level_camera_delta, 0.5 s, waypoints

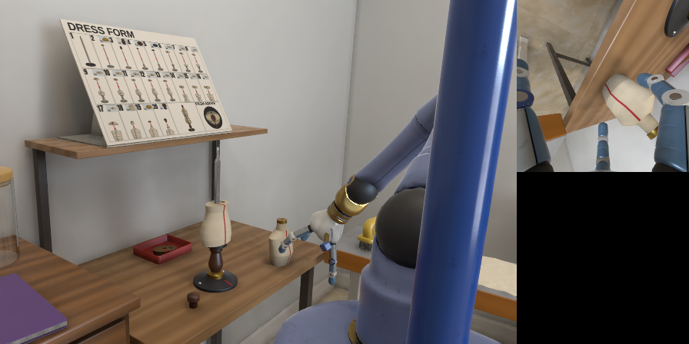R 134 442 1053, -48 80 35, -65 -60 48, 139, tips 0 -107 133, 55 31 147, -54 32 147. Base. Camera 492, 1 21 98, 100 -4 0

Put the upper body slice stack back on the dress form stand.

R462548529500500500499t500502501i500500500m500500500 B500500500
